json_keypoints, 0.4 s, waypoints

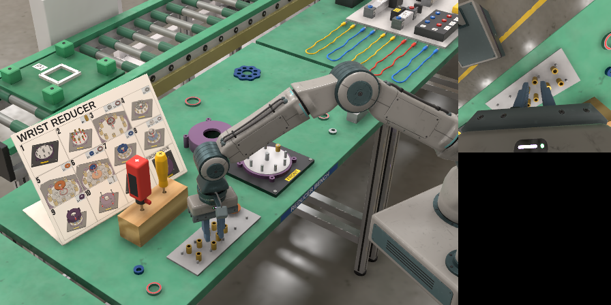R 313 590 55, 0 -1 -100, 17 98 -1, 24. Base. Camera -707 1140 1152, 70 -41 -59, -51 -86 0
{"arm": {"points": [313.4, 590.8, 174.8, 309.6, 568.5, 55.0, 317.2, 611.5, 54.7]}, "base": [0.0, 0.0, 0.000]}

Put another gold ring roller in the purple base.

{"arm": {"points": [313.6, 590.6, 149.5, 309.8, 568.6, 29.6, 317.4, 611.6, 29.4]}}
